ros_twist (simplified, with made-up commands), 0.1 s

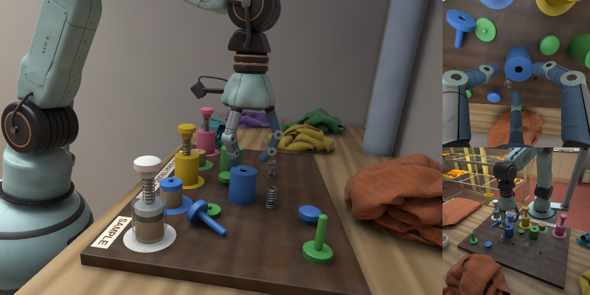R 429 -164 116, 0 0 -100, 57 82 0, 53, tips 0 -35 146, 29 17 147, -30 17 147. Base. Camera 368 -687 297, 3 95 -31, 100 -2 4

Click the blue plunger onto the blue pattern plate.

twist: {linear: {x: -0.016, y: -0.044, z: 0.021}, angular: {x: 0.04, y: 0.02, z: -0.59}}
gripper: {position: 0.048}
thumb: {thumb_x: 0.000, thumb_y: 0.000, thumb_z: 0.000}
index: {index_x: 0.000, index_y: 0.000, index_z: 0.000}
middle: {middle_x: 0.000, middle_y: 0.000, middle_z: 0.000}
cmd_vel: {linear: {x: 0.000, y: 0.000}, angular: {z: 0.00}}
